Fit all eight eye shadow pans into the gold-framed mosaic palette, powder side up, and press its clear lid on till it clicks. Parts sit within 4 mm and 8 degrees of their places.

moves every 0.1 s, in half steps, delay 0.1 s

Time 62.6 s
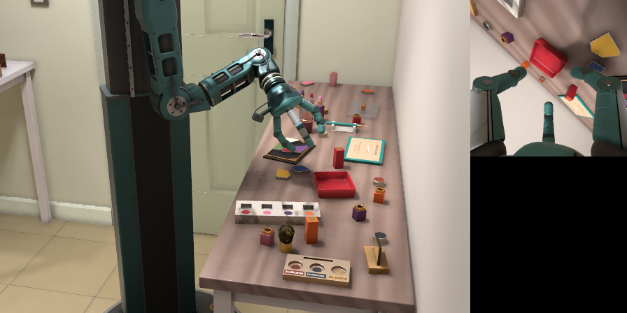C524 R547646598553581476504527596084t500450653i543525653m457525652e459621603

R466498391486522492500
R460502393489522494500
R455504395491522495500
R449506398494524496500
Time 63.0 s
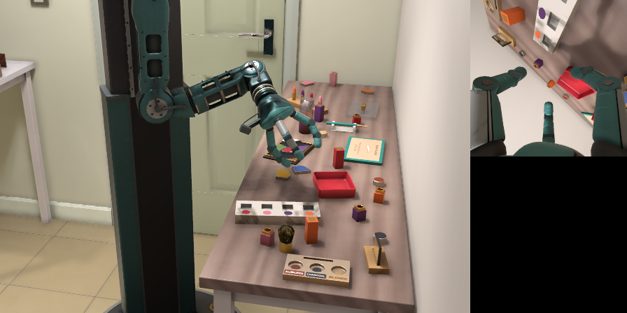C524 R540645573553575460520534592084t500450653i543525653m457525652e449621600

R445508399497524497500
R442512400502524499500
R438516406506524500500
R436518413509524501500
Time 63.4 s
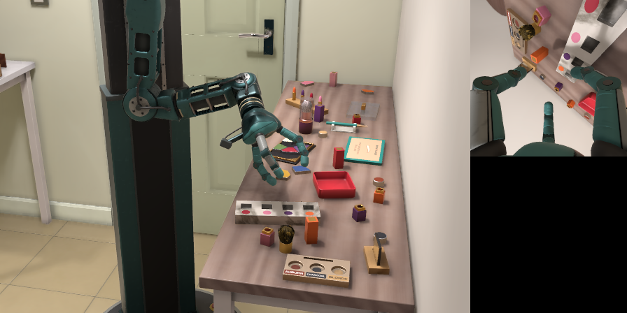C524 R528647551547573451536535586084t500450653i543525653m457525652e442620602

R440520423512522502500
R447520437513518501500
R458518452513514499500
R470512467508510499500
